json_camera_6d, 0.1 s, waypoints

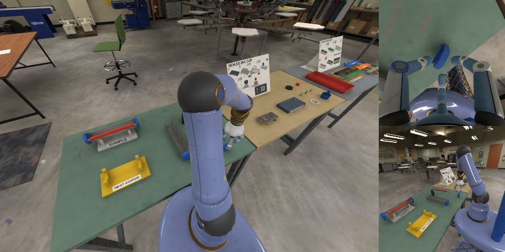R 211 84 735, -1 69 72, 64 56 -53, 44, tips 0 -31 146, 26 15 145, -25 15 145. Base. Camera 1528, 0 -69 -72
{"arm": {"position": [0.211, 0.084, 0.735], "rotation": [0.765, -0.461, 0.450, 0.644, 0.556, -0.525], "gripper": 0.044, "thumb": [0.000, -0.031, 0.146], "index": [0.026, 0.015, 0.145], "middle": [-0.025, 0.015, 0.145]}, "base": [0.000, 0.000, 0.000]}

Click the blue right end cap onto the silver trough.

{"arm": {"position": [0.212, 0.104, 0.754], "rotation": [0.763, -0.463, 0.451, 0.646, 0.556, -0.524], "gripper": 0.043, "thumb": [0.000, -0.029, 0.146], "index": [0.024, 0.014, 0.146], "middle": [-0.024, 0.014, 0.146]}, "base": [0.000, 0.000, -0.001]}
